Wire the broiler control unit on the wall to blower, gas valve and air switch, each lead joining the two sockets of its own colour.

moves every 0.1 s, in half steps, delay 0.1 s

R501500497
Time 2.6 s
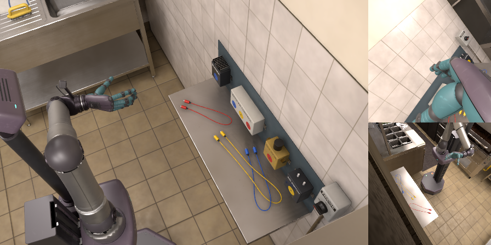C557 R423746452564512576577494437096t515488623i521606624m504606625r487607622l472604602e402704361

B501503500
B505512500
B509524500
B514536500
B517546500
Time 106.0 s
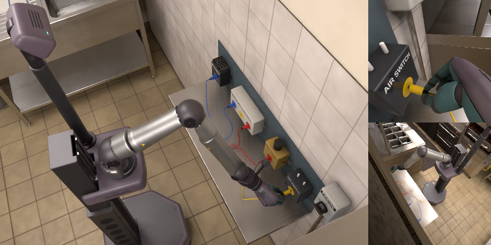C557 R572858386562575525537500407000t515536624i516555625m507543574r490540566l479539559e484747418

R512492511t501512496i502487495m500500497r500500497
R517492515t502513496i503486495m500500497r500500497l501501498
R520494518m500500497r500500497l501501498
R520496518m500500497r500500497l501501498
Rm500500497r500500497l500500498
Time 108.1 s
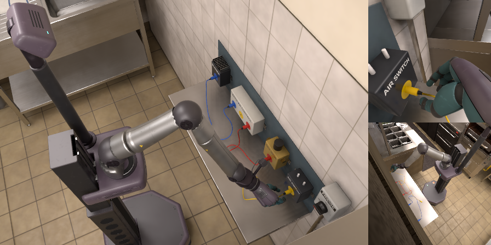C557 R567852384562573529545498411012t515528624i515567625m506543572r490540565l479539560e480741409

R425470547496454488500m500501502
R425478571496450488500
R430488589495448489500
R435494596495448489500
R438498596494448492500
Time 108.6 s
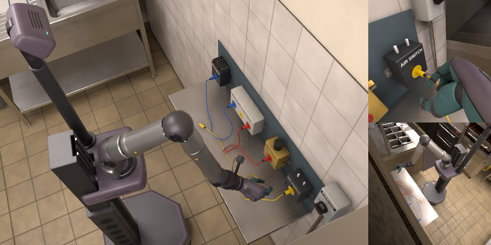C557 R553848398555570546571490430013t515528624i515566625m506543574r490540565l479539560e475734398

R439498598494450492500
R439498598494450495500
R440498600494450495500
R442498598492450496500
R442498598493450497500e497496514
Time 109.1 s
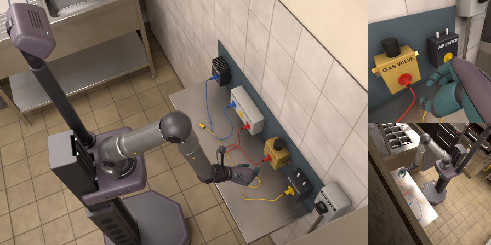C557 R542848416541570558589485456013t515528624i515566625m506543574r490540565l479539560e474733397

R442498598493448497500e495494518
R442498598493448500500e495492521
R442498598494448502500
R442498598492450503500
R443498600492450503500
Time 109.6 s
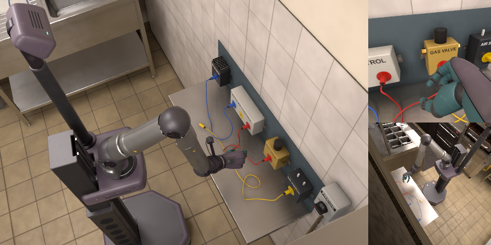C557 R528848439517574566598483494013t515528624i515566625m506543574r490540565l479539560e473732401

R443498600493450505500
R443498600493450505500
R443498600495450506500
R443500600495450506500
R443504600496450508500
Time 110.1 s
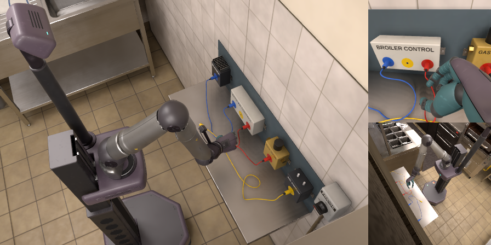C557 R516848459491577563595487529013t515528624i515566625m506543574r490540565l479539560e472730406

R444512599497450509500
R446526595497450509500
R449544588498450511500
R454564578500450510500
R462580565501450512500
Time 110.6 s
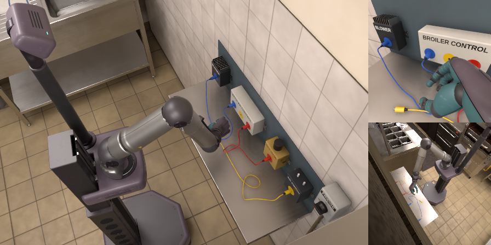C557 R504855478465577554580494560012t515528624i515566625m506543574r490540565l479539560e477737413

R471590554501450512500
R478590542501452512500
R483580531501452512500
R486564522502458511500
R489548515502464511500
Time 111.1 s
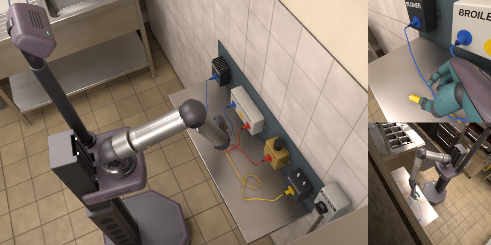C557 R499871486443572539555499583013t515528624i515566625m506543574r490540565l479539560e487755423

R491530508
R495514503501488504500
hold
hold
hold
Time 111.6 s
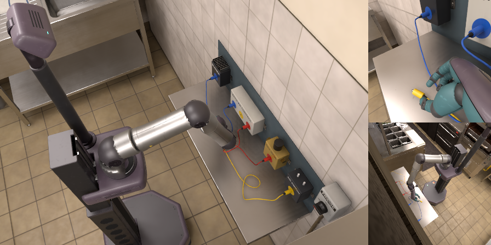C557 R498875487437570533547500588013t515528624i515566625m506543574r490540565l479539560e489761426

R487512509
R476526519499502498500
R471536522
R476538519
R485534510501502497500
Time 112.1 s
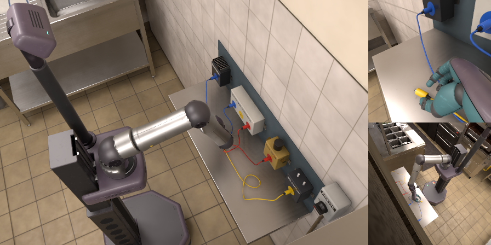C557 R494880490437570533547500588013t515528624i515566625m506543574r490540565l479539560e489764428

R492526506
R494516502
hold
R497502499
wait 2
Rt499504500i500495500
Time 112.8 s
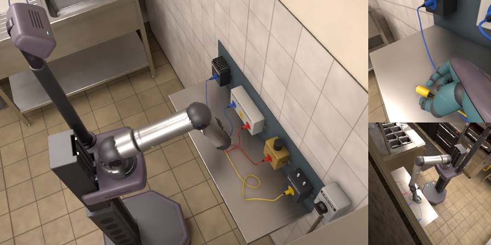C557 R494883491438571534548500588012t516528624i515566625m506543574r490540565l479539560e490767429

hold
Rt499504500i500495500
Rt499504500i501495500
Rt499504500i501495500
Rt499500500i500499500
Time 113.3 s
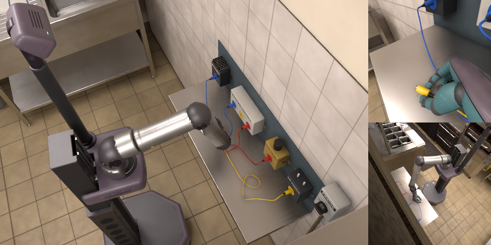C557 R493883491438571534548500588006t516531625i516560626m506544574r490540565l479539560e490767429

Rt499509497i501491497m500500499l500500499
Rt501519493i503481492m500500497r500500497l500500497
Rt502526490i505476489l501500497
Rt501521492i504480491m500500497r500500497
R498496497500506500500t500513496i502487496m500500497r500500497l501501498
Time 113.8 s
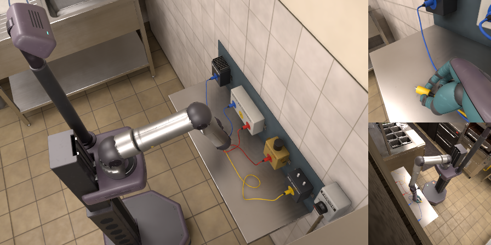C557 R493884491438571534548500588003t516533624i516558625m506544571r491540563l479539557e490767429

R499488496500514500500t500510497i502491497m500500497l500500498
R499476496500526500500i500490496m500500497r500500497l500500498
R500464493500538500500m500500497r499500497l500500498
R498456494500546500500m500500497l500501498
R497450492500548500500
